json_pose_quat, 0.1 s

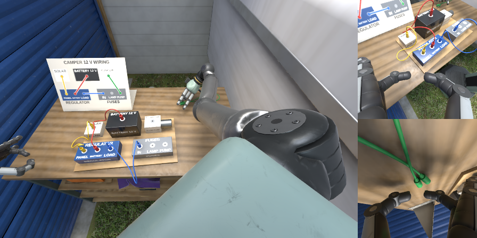R 603 -510 31, 29 54 -79, -65 72 25, 24, tips 0 -21 129, 23 101 131, 0 20 130, -23 102 129. L 625 209 180, 15 -71 -69, -98 -19 -2, 24, tips 0 22 129, 23 -99 133, 0 -20 131, -23 -103 129. Base. Head -41 52. Camera 112 -50 682, 46 -41 -79, -66 -75 0
{"right": {"position": [0.603, -0.510, 0.031], "rotation": [0.237, -0.301, 0.897, 0.221], "gripper": 0.024, "thumb": [0.000, -0.021, 0.129], "index": [0.023, 0.101, 0.131], "middle": [0.000, 0.020, 0.130], "ring": [-0.023, 0.102, 0.129]}, "left": {"position": [0.625, 0.209, 0.180], "rotation": [0.244, 0.708, -0.587, 0.308], "gripper": 0.024, "thumb": [0.000, 0.022, 0.129], "index": [0.023, -0.099, 0.133], "middle": [0.000, -0.020, 0.131], "ring": [-0.023, -0.103, 0.129]}, "base": [0.000, 0.000, 0.000], "head": [-0.724, 0.908]}

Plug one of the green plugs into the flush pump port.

{"right": {"position": [0.605, -0.510, 0.017], "rotation": [0.237, -0.302, 0.897, 0.221], "thumb": [0.000, -0.022, 0.129], "index": [0.023, 0.104, 0.128], "ring": [-0.023, 0.102, 0.130]}, "left": {"position": [0.626, 0.209, 0.180], "thumb": [0.000, 0.021, 0.129], "index": [0.023, -0.103, 0.129]}}
